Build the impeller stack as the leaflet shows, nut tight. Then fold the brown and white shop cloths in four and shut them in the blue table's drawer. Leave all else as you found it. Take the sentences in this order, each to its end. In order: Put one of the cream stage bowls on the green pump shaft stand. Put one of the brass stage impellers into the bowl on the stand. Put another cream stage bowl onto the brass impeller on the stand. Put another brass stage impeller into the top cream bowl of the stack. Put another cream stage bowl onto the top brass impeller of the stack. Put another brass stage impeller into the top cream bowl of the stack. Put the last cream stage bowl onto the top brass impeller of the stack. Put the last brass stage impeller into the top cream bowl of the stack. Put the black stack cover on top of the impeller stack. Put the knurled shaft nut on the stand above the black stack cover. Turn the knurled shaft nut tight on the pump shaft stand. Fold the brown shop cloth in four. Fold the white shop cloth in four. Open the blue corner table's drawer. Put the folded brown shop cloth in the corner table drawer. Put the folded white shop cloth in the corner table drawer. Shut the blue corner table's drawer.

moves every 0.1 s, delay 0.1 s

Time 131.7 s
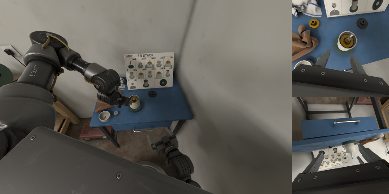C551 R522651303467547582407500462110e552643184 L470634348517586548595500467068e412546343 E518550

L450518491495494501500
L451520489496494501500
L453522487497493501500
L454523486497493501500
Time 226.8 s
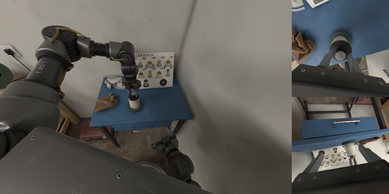C551 R522650303467547582407500462110e552643184 L483631361501600499593499464047e427542347 E518550

L500500500500435500500
L500500500500449500500
L500500500500472500500
hold
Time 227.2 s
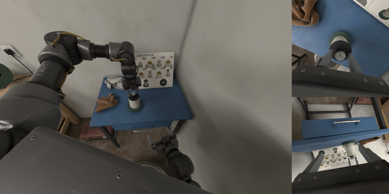C551 R522650303467547582407500462110e552643184 L483631361501600501592499540047e426546347 E518550

hold
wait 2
L500500500500500500496
hold
hold
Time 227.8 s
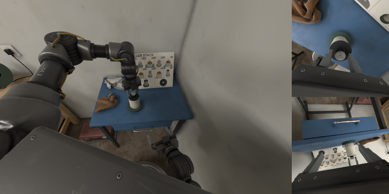C551 R522650303467547582407500462110e552643184 L483631362501600501591499542047e426546347 E518550

L500500499500500500496
hold
L500500500500500500496
hold
